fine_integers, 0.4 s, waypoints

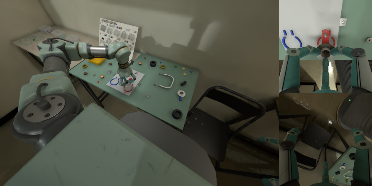R 314 -368 196, 0 0 -100, 0 100 0, 142, tips 0 -82 147, 71 41 147, -71 41 147. L 404 355 76, 0 0 -100, 56 -83 0, 28, tips 0 23 132, 19 -11 132, -18 -10 132. Base. Head 33 55. Camera 84 39 585, 47 31 -82, 54 -84 0
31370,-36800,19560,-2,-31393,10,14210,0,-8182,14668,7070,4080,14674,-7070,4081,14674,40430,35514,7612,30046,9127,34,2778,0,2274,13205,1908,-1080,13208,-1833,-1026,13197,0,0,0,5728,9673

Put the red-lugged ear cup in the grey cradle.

31366,-36825,19550,-8,-31394,27,14210,0,-8180,14669,7068,4079,14675,-7068,4079,14675,40209,35193,3694,30039,9151,30,1349,0,1341,12663,677,-359,12399,-729,-431,12470,0,0,0,5728,9673
